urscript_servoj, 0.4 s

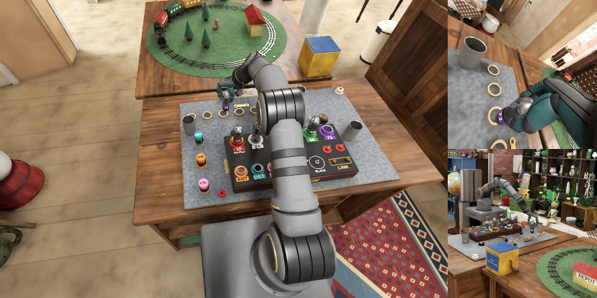R joints 2 56 -6 59 45 47 -75, 655 42 113, 0 0 -100, 71 71 0, 28, tips 13 18 105, 18 58 106, 4 58 105. Torso joints 519. Base. Head -9 56. Camera 11 148 724, 55 -8 -83, -15 -99 0
servoj([0.0282, 0.9808, -0.0974, 1.0349, 0.7923, 0.8267, -1.3148])
rq_move(166)
set_thumb([0.013, 0.018, 0.105])
set_index([0.018, 0.058, 0.106])
set_middle([0.004, 0.058, 0.105])
set_torso([0.519])
set_base([0.000, 0.000, 0.0000])
set_head([-0.1502, 0.9803])

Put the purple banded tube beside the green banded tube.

servoj([0.1406, 0.7660, -0.1545, 1.1926, 0.8119, 0.9777, -1.4188])
rq_move(215)
set_thumb([0.013, 0.031, 0.101])
set_index([0.017, 0.049, 0.104])
set_middle([0.004, 0.055, 0.104])
set_torso([0.520])
